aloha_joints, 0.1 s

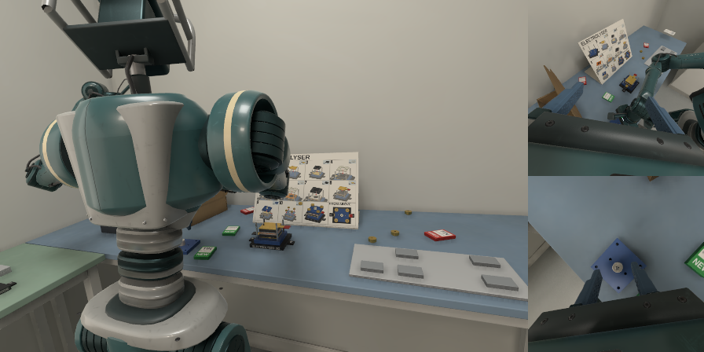R joints 62 -10 -88 94 -130 82 40, 313 200 73, 17 29 -94, 87 -49 0, 52. L joints 35 69 18 133 -65 85 -5, 330 230 428, 48 -67 -56, -85 -51 -12, 110. Torso joints 486. Base. Camera -403 -414 419, 91 36 -20, 35 -93 -8
[0.609, 1.205, 0.318, 2.317, -1.138, 1.484, -0.080, 1.00, 1.079, -0.166, -1.544, 1.632, -2.274, 1.438, 0.706, 0.48, 0.486, 0.000, 0.000, 0.000]

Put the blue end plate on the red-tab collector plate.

[0.609, 1.205, 0.318, 2.316, -1.138, 1.484, -0.080, 1.00, 1.072, -0.169, -1.552, 1.621, -2.281, 1.427, 0.703, 0.37, 0.486, 0.000, 0.000, 0.000]
